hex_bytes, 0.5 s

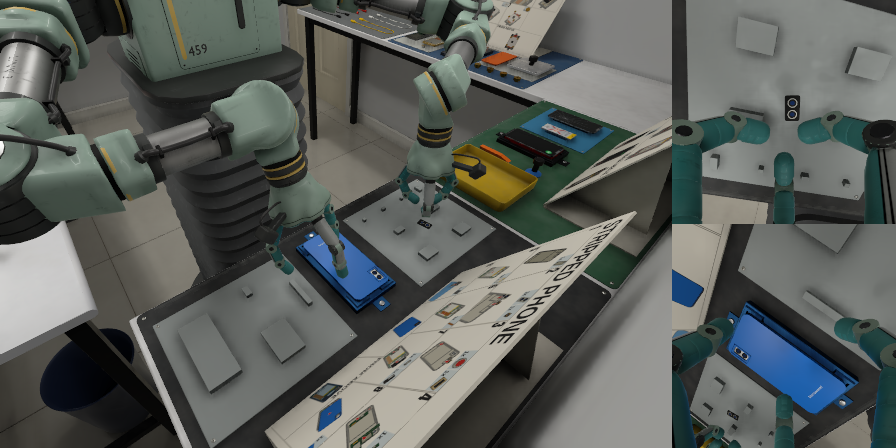R -22 440 377, 29 94 -17, -58 32 75, 98, tips 0 -57 147, 49 28 147, -49 29 147. L 188 479 548, 7 100 -6, -15 -5 -99, 27, tips 0 21 133, 19 -11 132, -18 -10 133. Base. Camera 517, 1 70 72, 100 -1 0

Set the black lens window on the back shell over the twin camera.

D9F8FD6747CE9147D74F78008008008008008008008008007FB83E84E879770803CFB800800800800800800800800800800800800
